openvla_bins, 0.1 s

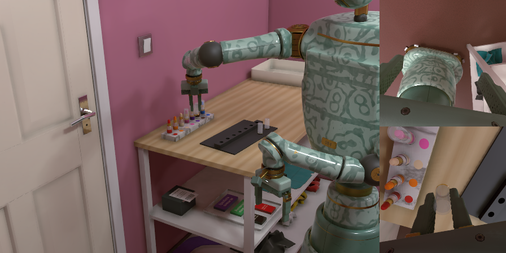R 26 -79 1963, 6 89 46, 100 -5 -4, 21. L 253 254 1424, 4 92 38, -55 -30 78, 110. Base. Camera 801, -4 -92 -38

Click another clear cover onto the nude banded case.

114 125 140 128 128 128 1 128 128 128 128 128 128 255 128 128 128
